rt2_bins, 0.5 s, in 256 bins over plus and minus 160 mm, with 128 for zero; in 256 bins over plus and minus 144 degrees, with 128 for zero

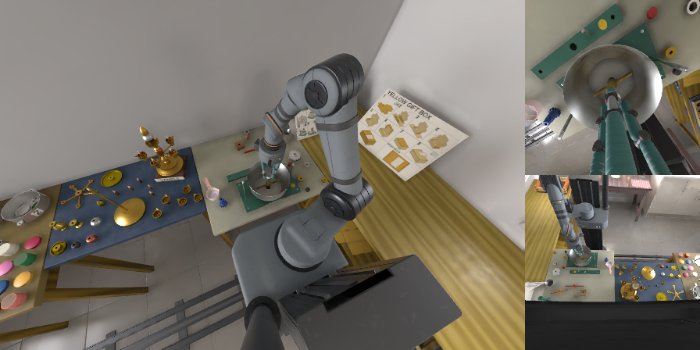R 394 -45 142, 1 4 -100, 19 -98 -4, 28. Base. Head -22 58. Camera 4 143 822, 49 -20 -85, -37 -93 0

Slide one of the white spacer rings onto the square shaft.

0 128 128 92 128 128 128 212 128 128 128 128 128
